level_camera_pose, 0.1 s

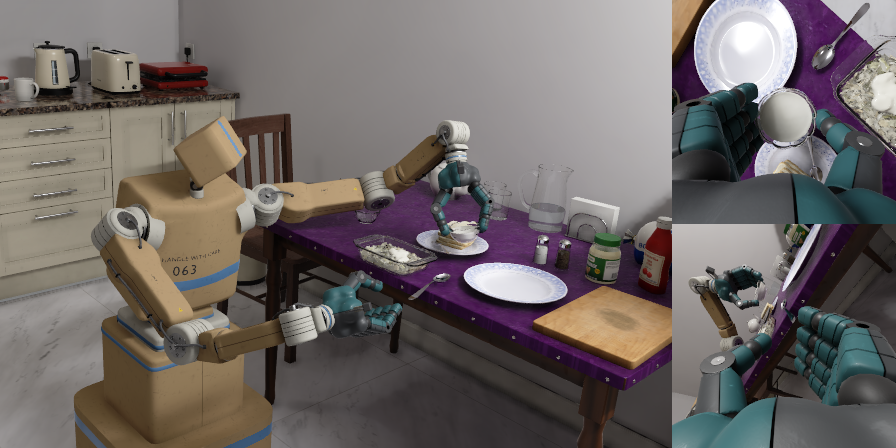R 145 742 1660, 70 4 71, 31 88 -36, 36, tips 0 -32 180, 43 30 183, 14 30 183, -14 30 183, -43 30 183. L 401 642 1980, 16 90 -41, -98 19 3, 77, tips 0 57 180, 43 -46 184, 14 -46 184, -14 -46 184, -43 -46 184. Camera 765, 2 32 95, 100 -6 0
R536685665570504571531588464036t500500500i500500500m500500500r500500500l500500500 L600660745516590459402519503077t500500500i500500500m500500500r500500500l500500500

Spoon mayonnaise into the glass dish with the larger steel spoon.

R542690669568503573532589467036 L600660745516589458402519503062t500470496i500513498m500514498r500514498l500513498
